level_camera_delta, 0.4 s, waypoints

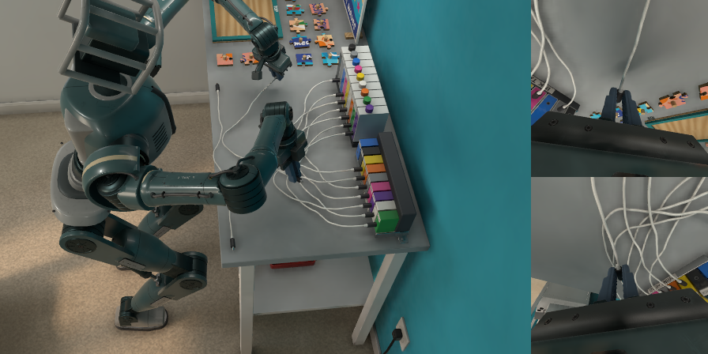R 118 1273 913, 26 94 -20, 59 1 80, 11. L 76 1274 1295, 22 94 26, -76 0 65, 11. Base. Camera 1348, 3 81 58, 100 -3 0

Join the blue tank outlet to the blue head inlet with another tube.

R577503572501448499489 L592503478500551500489
